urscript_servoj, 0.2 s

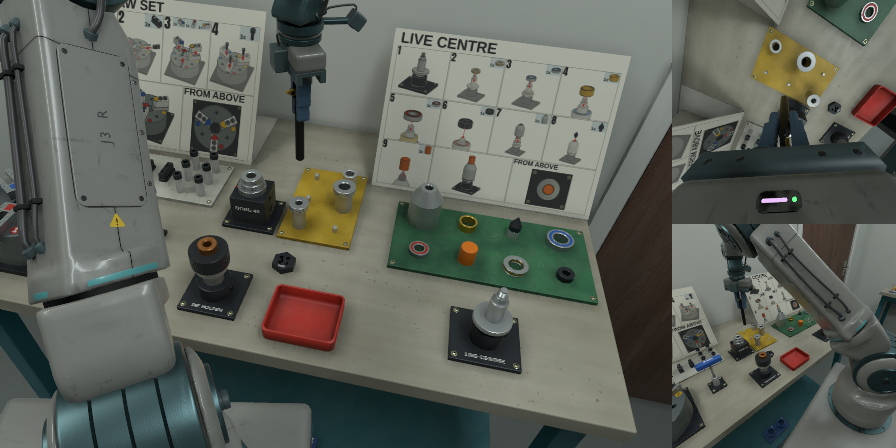R joints -24 45 -56 82 38 73 34, 625 -94 200, 0 0 -100, -94 -35 0, 16. Torso joints 553. Base. Camera -115 -136 635, 73 -3 -68, 0 -100 4
servoj([-0.4144, 0.7819, -0.9772, 1.4363, 0.6614, 1.2726, 0.5967])
rq_move(219)
set_torso([0.553])
set_base([0.000, 0.000, 0.0000])

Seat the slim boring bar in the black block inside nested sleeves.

servoj([-0.5075, 0.7594, -1.0301, 1.4961, 0.6679, 1.2801, 0.7979])
rq_move(254)
set_base([0.000, 0.000, -0.0004])
